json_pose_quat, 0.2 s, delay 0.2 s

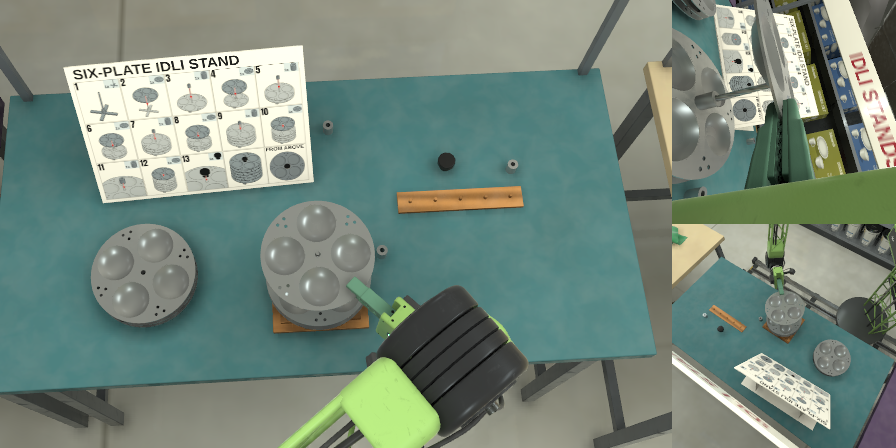R 771 245 190, -18 98 3, 0 -3 100, 2. Base. Camera 502 -48 1497, 23 27 -93, 79 -62 1
{"arm": {"position": [0.771, 0.245, 0.190], "rotation": [0.063, 0.064, -0.692, -0.716], "gripper": 0.002}, "base": [0.000, 0.000, 0.000]}

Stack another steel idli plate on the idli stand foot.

{"arm": {"position": [0.773, 0.244, 0.193], "rotation": [0.063, 0.064, -0.702, -0.706], "gripper": 0.000}}
